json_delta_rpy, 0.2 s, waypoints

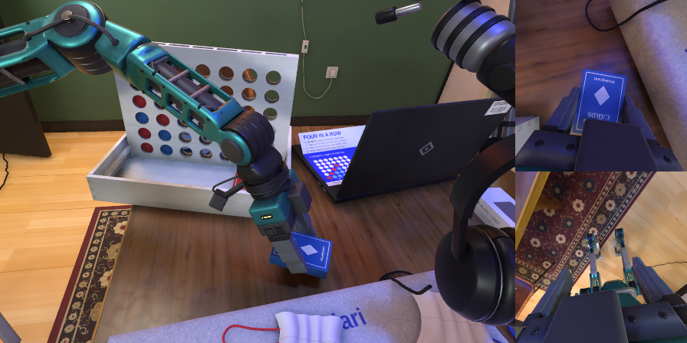R 347 15 205, 0 0 -100, 0 -100 0, 94. L 623 511 53, 47 15 -87, 31 -95 0, 65. Camera 750 167 454, -44 68 -58, 81 58 6

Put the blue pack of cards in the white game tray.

{"right": {"position": {"x": -0.1, "y": -0.1, "z": -0.1}}, "left": {"position": {"x": -0.1, "y": 0.0, "z": 23.9}, "grip": 0.59}}
